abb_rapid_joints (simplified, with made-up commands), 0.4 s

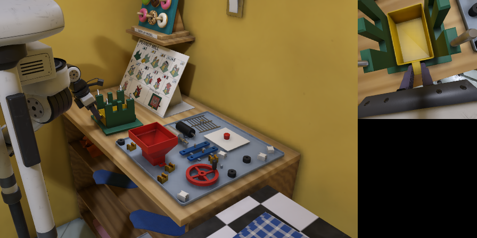R joints -118 50 77 130 113 101 11, 536 283 55, 38 -8 -92, -20 -98 0, 19. Torso joints 627. Base. Camera -77 -887 693, 61 65 -46, 73 -68 1
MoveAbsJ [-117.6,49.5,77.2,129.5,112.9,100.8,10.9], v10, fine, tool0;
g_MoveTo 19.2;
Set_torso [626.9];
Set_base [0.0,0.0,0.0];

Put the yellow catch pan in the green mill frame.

MoveAbsJ [-117.6,49.6,76.9,129.6,112.5,100.9,10.8], v10, fine, tool0;
g_MoveTo 31.2;
